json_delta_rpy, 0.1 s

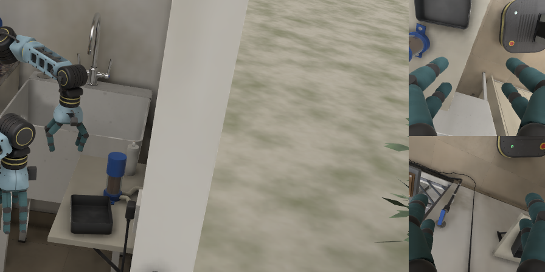R 242 -403 1046, 0 0 -100, 0 100 0, 112, tips 19 -66 131, 19 66 131, -19 66 131, -19 -66 131. L 452 -39 1044, 0 0 -100, -100 3 0, 68, tips 19 42 131, 19 -42 132, -19 -42 132, -19 42 132. Base. Camera 17 -1750 1913, 43 81 -40, 91 -39 17

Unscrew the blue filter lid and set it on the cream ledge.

{"right": {"position": {"x": -1.3, "y": 0.0, "z": 0.3}}, "left": {"position": {"x": -1.3, "y": 0.0, "z": 0.6}}, "base": {"forward": 7.4, "left": 0.0, "turn_left": 0.0}}
